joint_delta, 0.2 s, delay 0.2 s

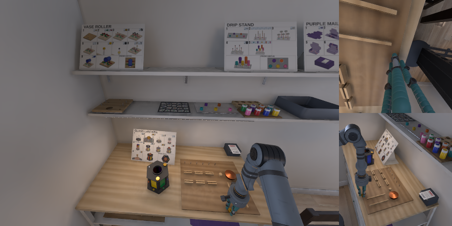R joints 71 -61 58 122 0 1 26, 404 -201 27, -1 0 -100, -60 -80 0, 24. Torso joints 854. Base. Camera 31 173 916, 88 5 -47, 5 -100 0

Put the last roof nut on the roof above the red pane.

R504441444504475559451490 T498
